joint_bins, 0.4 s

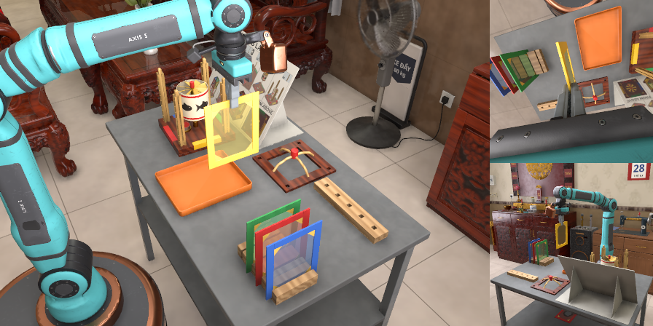R joints 37 -7 88 0 99 -18, 464 -309 361, 0 -1 -100, 34 94 -1, 2. Base. Camera -209 -936 918, 58 51 -63, 65 -76 -1

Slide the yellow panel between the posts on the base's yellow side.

91 129 118 128 137 169 0 128 128 128
